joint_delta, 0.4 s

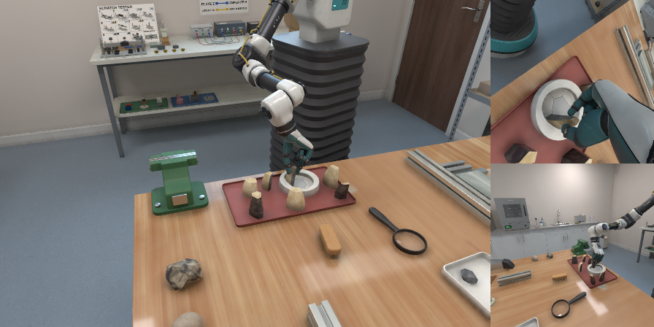R joints 5 43 85 65 -77 -95, 399 -463 68, 22 -28 -93, 13 96 -25, 8, tips 15 31 124, 15 62 126, 7 45 64, -10 42 57, -22 41 52. Torso joints 430. Base. Camera 1084 -1055 660, -72 44 -54, 52 85 -2

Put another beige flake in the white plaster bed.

R470527574503517594499t500500500i500500500m500498506r500500504l501498503 B500500500
